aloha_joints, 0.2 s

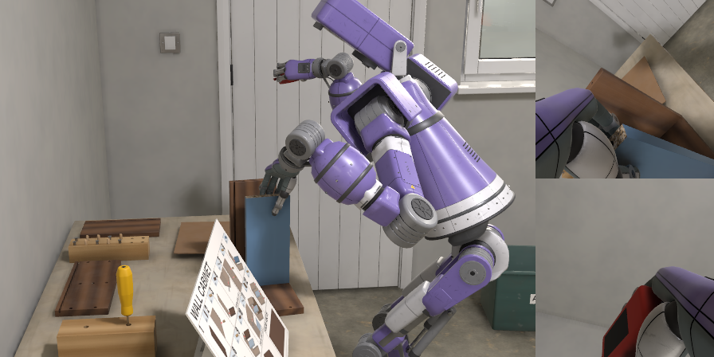R joints 64 24 6 136 14 -92 -55, 541 -322 391, 67 -66 -34, 74 66 17, 35, tips 3 22 122, 21 69 125, 5 75 126, -14 65 122. L joints -13 41 77 134 99 -93 -56, 259 414 212, 25 19 -95, -61 79 0, 11, tips 15 -33 124, 20 -59 125, 4 -60 125, -12 -59 122. Torso joints 393. Base. Camera -415 1917 791, 40 -87 -29, -91 -42 -1
[-0.228, 0.713, 1.341, 2.337, 1.728, -1.626, -0.977, 0.11, 0.015, -0.033, 0.124, 0.020, -0.059, 0.125, 0.004, -0.060, 0.125, -0.012, -0.059, 0.122, 1.120, 0.427, 0.100, 2.379, 0.238, -1.598, -0.962, 0.36, 0.003, 0.022, 0.122, 0.021, 0.069, 0.125, 0.005, 0.075, 0.126, -0.014, 0.065, 0.122, 0.393, 0.000, 0.000, 0.000]

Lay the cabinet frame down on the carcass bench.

[-0.228, 0.763, 1.326, 2.294, 1.740, -1.632, -0.954, 0.00, 0.017, -0.053, 0.117, 0.020, -0.048, 0.121, 0.005, -0.055, 0.123, -0.012, -0.055, 0.121, 1.123, 0.427, 0.097, 2.378, 0.236, -1.600, -0.961, 0.21, 0.012, 0.070, 0.100, 0.020, 0.040, 0.113, 0.005, 0.055, 0.119, -0.013, 0.061, 0.121, 0.393, 0.000, 0.000, 0.000]
